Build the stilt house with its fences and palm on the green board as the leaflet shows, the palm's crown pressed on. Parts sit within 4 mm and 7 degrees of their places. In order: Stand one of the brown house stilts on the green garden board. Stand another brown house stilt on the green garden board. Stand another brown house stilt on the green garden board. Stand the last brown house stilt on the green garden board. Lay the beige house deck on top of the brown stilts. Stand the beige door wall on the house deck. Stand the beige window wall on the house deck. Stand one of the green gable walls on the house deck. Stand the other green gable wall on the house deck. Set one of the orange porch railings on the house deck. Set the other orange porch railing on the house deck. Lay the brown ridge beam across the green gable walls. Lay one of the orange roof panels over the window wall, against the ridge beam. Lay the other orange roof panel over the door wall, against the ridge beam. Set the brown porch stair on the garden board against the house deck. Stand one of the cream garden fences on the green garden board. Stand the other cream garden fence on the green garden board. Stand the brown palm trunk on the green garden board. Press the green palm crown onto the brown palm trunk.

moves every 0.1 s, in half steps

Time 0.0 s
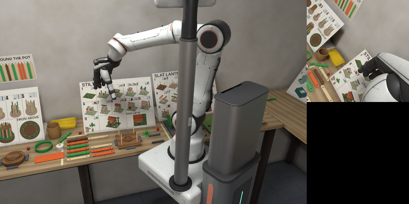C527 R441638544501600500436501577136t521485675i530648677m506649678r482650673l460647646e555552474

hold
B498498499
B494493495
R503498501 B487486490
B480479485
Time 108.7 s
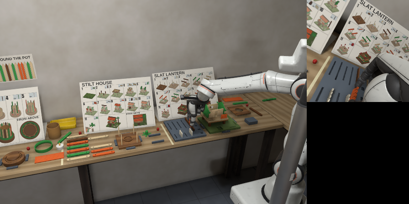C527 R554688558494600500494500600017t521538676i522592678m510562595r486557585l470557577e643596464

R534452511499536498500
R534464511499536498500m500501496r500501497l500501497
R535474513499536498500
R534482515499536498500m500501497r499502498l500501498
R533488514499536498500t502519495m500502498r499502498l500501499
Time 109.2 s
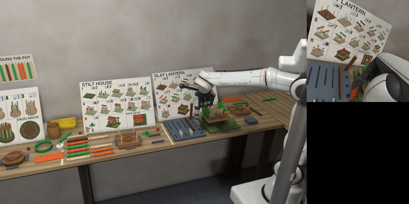C527 R563680561494600501528501596018t521538676i522592678m510563590r486559581l469559573e642596465

R535492513499536498500
R535496513499536498500r500502499
R535498513499536498500
R535500513499534498500
R535502513499536498500
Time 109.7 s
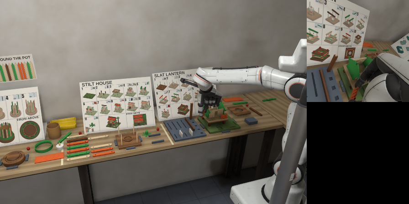C527 R572679565495600502558501581019t521538676i522592678m510564589r486561580l469559572e639596468

R535504513499536498500
R535508513499536498500
R536510514501536497500
R535514513499536498500
R535518513500536500500
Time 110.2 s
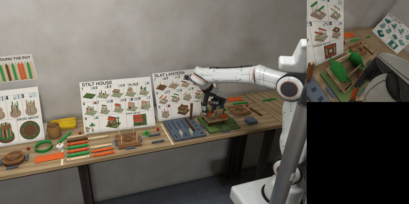C527 R581682568496600503582502557019t521538676i522592678m510564589r486561580l469559572e634597473

R535524513500536500500
R535526513500534500500
R530528513499532498500
R521526518499524498500
R510526522500516500500
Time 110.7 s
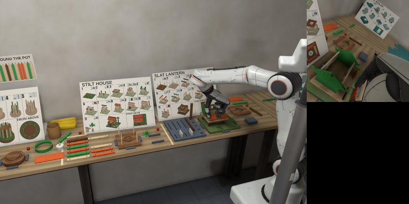C527 R588689572497600504595501531019t521538676i522592678m510564589r486561580l469559572e629600480

R504514516
R503506505500502500500
hold
R502498499
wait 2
R499498507501500497500
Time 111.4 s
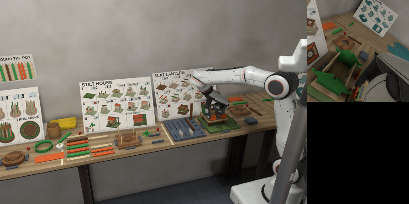C527 R588691574497600504596502529019t521538676i522592678m510564589r486561580l469559572e627601482

R498500513
R498502508501500497500
R501504502
R502512499
R502518499
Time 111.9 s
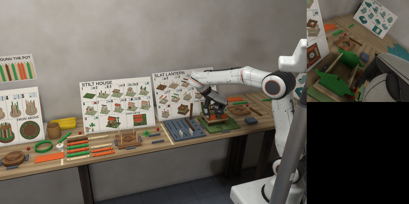C527 R588692576499600505596499529019t521538676i522592678m510564589r486561580l469559572e625602485

R502512499
R502502499
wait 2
Rt501509498i501491498
Rt500501500i500499500
Rt500499500i500501500
Rt500499500i500501500
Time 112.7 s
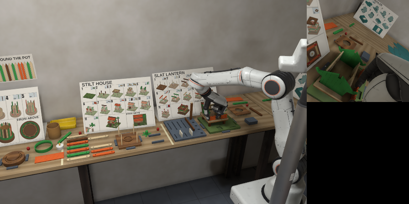C527 R588694576499600505596499529021t521537676i521594678m510564589r486561580l469559572e625602485

Rt500498500i500502500
Rt500498500i500502500
Rt500495500i500506500m500498506r500497504l501498503
Rt500497500m500497510r500496505l501497505
Rm499497511r500499507l501497508
Rm499500509r500499505
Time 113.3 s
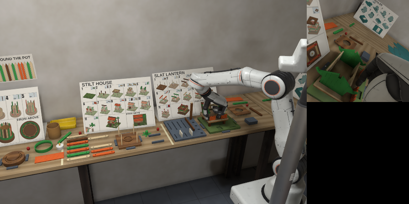C527 R588694576499600505596499529027t521532676i521601678m509561600r486558586l469556579e625602485

Rm499501506l500500504
Rm500500503r500500503l500500502
R503490496m500500503r500500503l501500503
R505480488r500500503
R507474484r500500503l501500502
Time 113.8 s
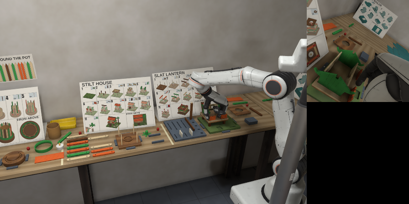C527 R588692575499600505596499529028t521532676i521601678m509561605r486557591l470556584e626601484

R507474484r500500503
R505480488
hold
hold
hold
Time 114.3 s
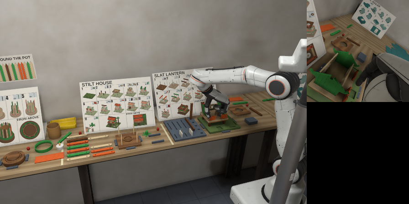C527 R589688573499600505596499529028t521532676i521601678m509561605r486557594l470556584e628600481

Rt501499500i500502500
Rt500489502i499513502
Rt500472503i499525502
Rt501464501i500538499
Rt501466497i501533496
Rt500478496
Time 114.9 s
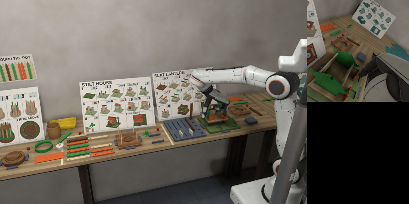C527 R589688573499600505596499529085t522495678i521642678m509561605r486557594l470556584e627600482

hold
hold
hold
R502468499t500510502i500495502
R500438500500494500500t500516502i500489502
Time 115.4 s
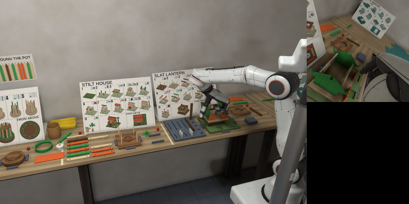C527 R589686573499600505596499529097t521486676i522647677m509561605r486557594l470556584e628600481

R495428503500480500500t500515501
R489438504499470498500t500510500i500489500
R487456505499464498500t500509499i500490499
R487472505499462498500t500511500i500490500
R487484505499464498500t500511500i500489500
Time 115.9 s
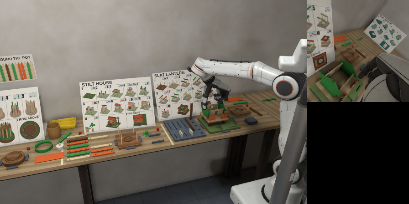C527 R585672574499600503584499554066t521508677i522628678m509561605r486557594l470556584e632598476

R487488505500464500500t500511500i500487500
R487492505500462500500t500509499i499489500
R487494505502462499500t500509495i499488491
R486498503502464499500t500509489i500488484
R486498503500464500500t501509483i502489480
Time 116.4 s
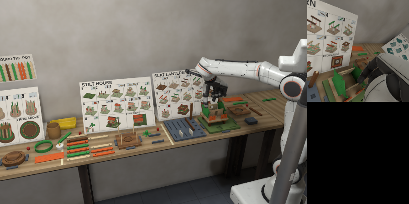C527 R581670576500600502560498580038t522524672i521606669m509561605r486557594l470556584e637597471

R487498505500464500500t501505488i503491487
R487498505502462499500t501503491i502490495
R487498505503462501500t501507494i501490499
R487498505501464502500t502512496i501495500
R489498504500464500500t501510498i500496500
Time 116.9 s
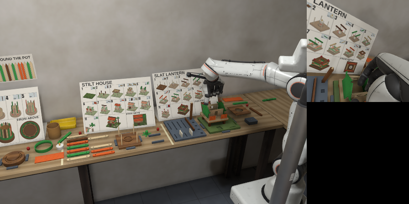C527 R577670578501600502528498596019t523536655i524592657m509561605r486557594l470556584e641596467

R487500505502462499500t501506499i500497500
R487498505503462501500
R487498505503464501500
R487498505501464502500t500501500
R489500504501464502500t500502500
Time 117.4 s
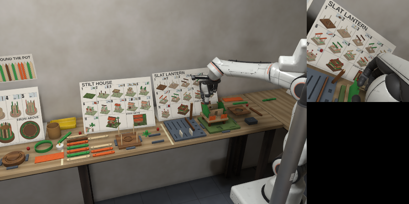C527 R573671579502600503492497600012t524542654i525590657m509561605r486557594l470556584e644596465

R489498504503462501500t500498500i500498499
R487498505503462501500t500502499i501495498m500500498r500500498l500500498
R487498505501464502500t500501500i500499500m500501500r499500500l500499500
R487500505501464502500i500501500r500500501l500500501
R487500505503464501500r500500501
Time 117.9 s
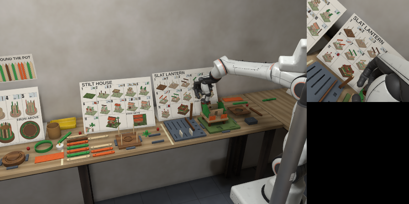C527 R568671581501600505458496590010t525544654i525588656m509562605r486557593l470555584e644596465

R488500507503462501500i500501500m500500501
R487498505501462502500
R489500504501464502500
R489498504501464502500
R490498506501464502500
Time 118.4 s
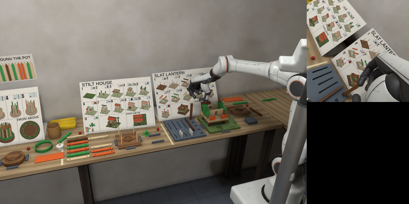C527 R564670582500600507428495570010t525544654i525589656m509562605r486557594l470556585e642596469

R487500505501462502500
R487500505501462502500
R487500505501464502500
R487500505499464503500
R487500505499464503500
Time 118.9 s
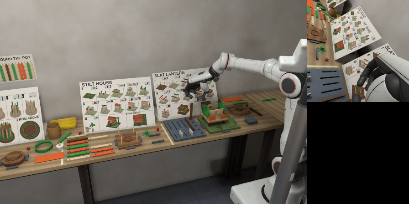C527 R560671584497600508409494540010t525544654i525589656m509562605r486557594l470556585e639598478

R488502507501462502500
R489504504500464500500
R489506504500464500500
R487512505501464502500
R488518507501464502500
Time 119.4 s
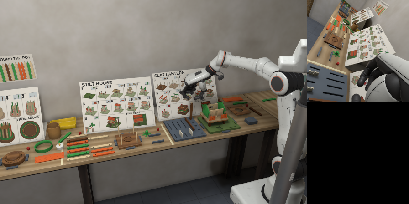C527 R556672586494599508400493505010t525544654i525589656m509562605r486557594l470556585e634601490

R490530506499462503500
R489546504499464503500
R492574502501476502500
R496596500500486500500
R500606500
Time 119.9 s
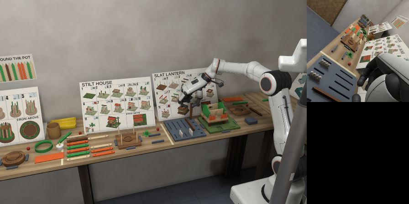C527 R553689587491599506403492478010t525544654i525589656m509562605r486557594l470556585e629607502

R502602499
R503586498
R502562499
R502532499
hold
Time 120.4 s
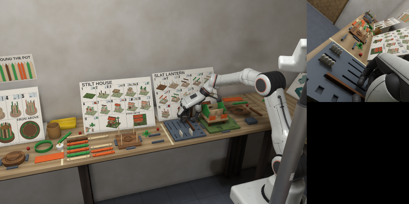C527 R553709587491599506403492478010t525544654i525589656m509562605r486557594l470556585e627611507

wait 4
R501498497
hold
hold
hold
R502510499t500505500i500495500
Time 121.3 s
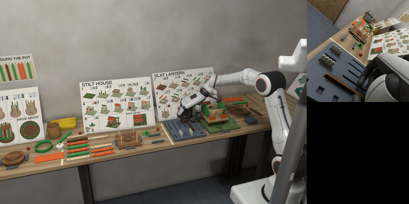C527 R553709587491599506403492478010t525544654i525589656m509562605r486557594l470556585e627611507

R503520498
R503516498
R502502499t500502500i501495500
Rt500502500i501495500
Rt500502500i501495500
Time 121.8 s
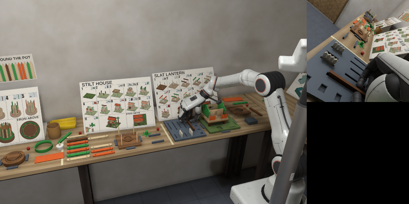C527 R553712587491599506403492478000t525550654i526581657m509562605r486557594l470556585e627611507

Rt500503500i500495500
Rt500504500i500495500
Rt500504500i500495500
Rt500499500i500499500
Rt500502499i501497498m500500499r500500499l501500499
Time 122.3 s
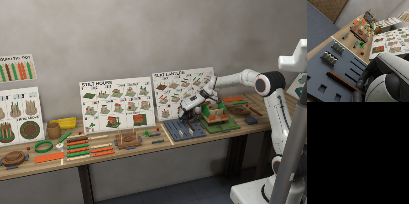C527 R553712587491599506403492478000t524552655i526578657m509562605r486557594l470556585e627611507

Rt500505497i501494496m500500496r500500496l501500496
R502494499t501509496i502492495m500499495
R502468499m500500495r500500496l501501496
R502438499i501492496m500500495r500500496l501501496
R502410499m500500496r500500496
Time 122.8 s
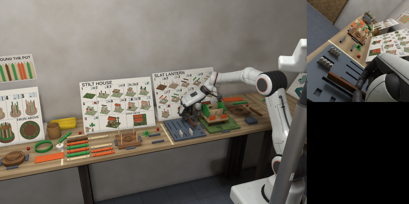C527 R553703587490599506403492478000t524554654i526576656m509562598r486557588l470557579e628610505

R502396499m500500496r500501496l500501497
R507390501500506500500m500500496r500501496l500501497
R514394501500512500500m500500496r499501496l500501497
R525418504498524501500m500500496r499501496l500501497
R533446506498534501500
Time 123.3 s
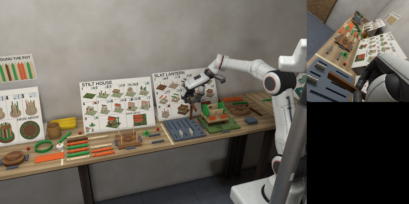C527 R555679587491599507401492488000t524554654i526576656m509562592r486558582l469558574e632605497

R541468507500538500500m500501497r500502498l500501498
R540478505500538500500
R538488506500536500500m500502498r500502498
R538492506502538499500
R538496506503538501500
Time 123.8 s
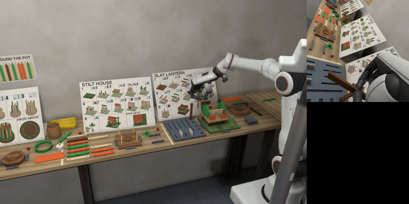C527 R567674590494599510404491528000t524554654i526576656m509564589r486560579l469559572e638599485

R540496505503538501500
R540498505502536499500
R537498504502536499500
R535498505502538499500
R536498507502538499500
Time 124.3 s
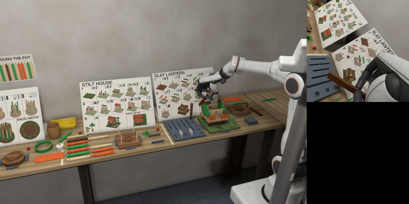C527 R577674592497599511420491560000t524554654i526576656m509564589r486560579l469559572e642597473

R538498506502536499500
R538500506502536499500
R536500507502538499500
R536502507501538497500
R538504506501538497500
